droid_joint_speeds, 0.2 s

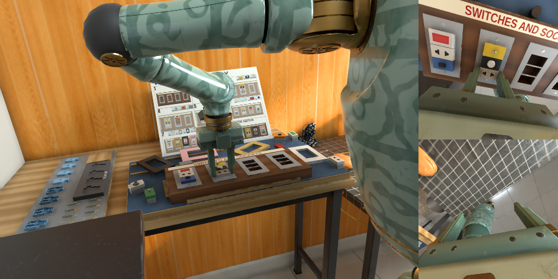R joints 74 47 -81 101 109 -105 85, 465 -242 113, 0 0 -100, 0 -100 0, 110. L joints 79 98 -109 130 88 -74 78, 246 425 67, 1 0 -100, 35 -94 0, 38. Torso joints 400. Base. Camera -437 347 408, 93 14 -34, 12 -99 -8

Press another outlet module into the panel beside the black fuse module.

[0.00, 0.00, 0.00, 0.00, 0.00, 0.00, 0.00, 0.00, 0.01, 0.01, 0.01, -0.01, 0.05, 0.02, -0.05, 0.57, 0.001, 0.000, 0.000, 0.00]
